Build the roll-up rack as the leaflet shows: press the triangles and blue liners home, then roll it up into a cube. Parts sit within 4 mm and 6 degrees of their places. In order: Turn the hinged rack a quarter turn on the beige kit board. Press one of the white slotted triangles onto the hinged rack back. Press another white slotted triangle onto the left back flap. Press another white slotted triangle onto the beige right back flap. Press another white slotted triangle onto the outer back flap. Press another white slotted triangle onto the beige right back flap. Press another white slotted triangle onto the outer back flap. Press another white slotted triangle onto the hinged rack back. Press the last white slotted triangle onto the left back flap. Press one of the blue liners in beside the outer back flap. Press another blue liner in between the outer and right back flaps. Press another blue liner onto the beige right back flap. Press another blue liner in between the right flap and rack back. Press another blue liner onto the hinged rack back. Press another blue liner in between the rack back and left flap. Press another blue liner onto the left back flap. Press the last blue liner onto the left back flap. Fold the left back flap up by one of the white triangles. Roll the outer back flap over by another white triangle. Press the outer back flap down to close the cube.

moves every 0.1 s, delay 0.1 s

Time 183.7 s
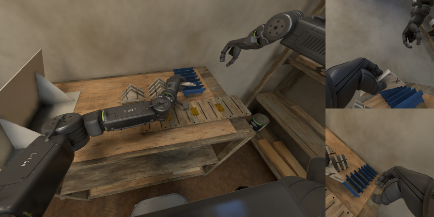C549 R570572379484599504468491594022t512521605i520556606m505557605r491534555l482532550e615539287 L525593367554557562504572430007t513471604i520452605m506452605r492465547l482465543e431582297 E489550

Rt501505498i500496499m500496499 L493502498481499493500e494491502
Rt500502500i500500499m500499500 L493502498481499493500e495491502
Rt500503500i500499500m500499500 L493502497481499493500e496490503
Rt500506499i499497499m500497499r500500498l500501499 L493502498482499493500
Rt499500500i500501500m500500501r500500501l500500501 L493502498481499493500
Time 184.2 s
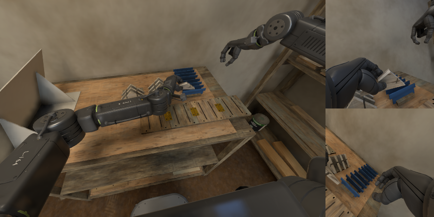C549 R570572379484599504468491594016t513525604i520553605m505554605r491534555l482532550e615539287 L522595366559566546511549414007t513471604i520452605m506452605r492465547l482465543e428578298 E489550

Rt500498500m500500501r500500501 L493503498481499493500
Rt500497501 L493503498481499493500
Ri500501501 L493503498481499493500
L493502498481499493500e496489502
L493506498482499494500e497490502
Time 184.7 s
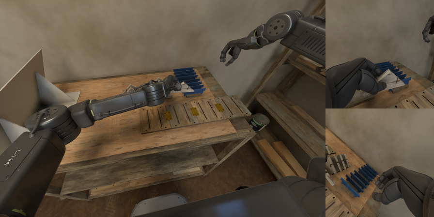C549 R570572379484599504468491594017t513525605i520554605m505554606r491534556l482532550e615539287 L520596365566570527517522404007t513471604i520452605m506452605r492465547l482465543e426575298 E489550

L493513499483499494500e498495501
L494522499486499495500e500504499
L496529499e502512497
L498531498e503515496
L499528498
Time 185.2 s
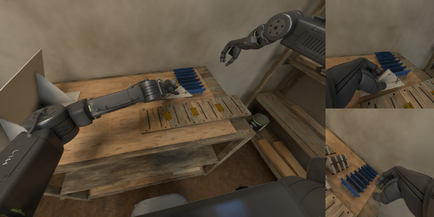C549 R570572378484599504468491594017t513525605i520554606m505554606r491534556l482532550e615539287 L518604365571569514519501402007t513471604i520452605m506452605r492465547l482465543e425574298 E489550

L499521498499500500500
L499512499
hold
hold
hold
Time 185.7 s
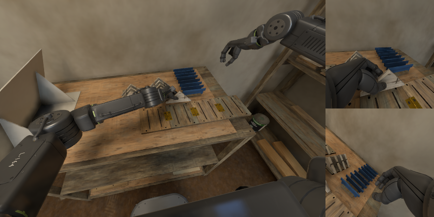C549 R570572378484599504468491594017t513525605i520554606m505554606r491534556l482532550e615539287 L518611364571570513518500402007t513471604i520452605m506452605r492465547l482465543e426578297 E489550

hold
hold
hold
hold
R498499498
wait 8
L499504498502497500500
L499508497504495499500
